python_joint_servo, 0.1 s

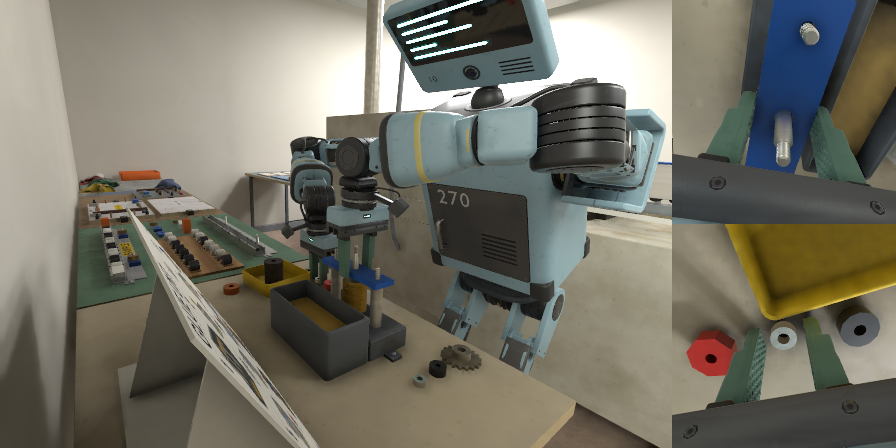R joints 111 53 -110 121 78 -72 69, 399 -238 15, 0 0 -100, 1 -100 0, 32. L joints 121 12 -101 92 -82 80 -13, 472 -1 130, 1 -2 -100, 100 -2 1, 44. Torso joints 449. Base. Camera 874 472 369, -58 -78 -24, -80 59 2
right.servo_j([1.929, 0.932, -1.922, 2.119, 1.366, -1.262, 1.213])
right.gripper.move(0.032)
left.servo_j([2.105, 0.216, -1.757, 1.604, -1.424, 1.394, -0.225])
left.gripper.move(0.044)
torso.move(0.449)
base.move(0.000, 0.000, 0.000)

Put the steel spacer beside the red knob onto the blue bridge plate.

right.gripper.move(0.012)
left.gripper.move(0.056)
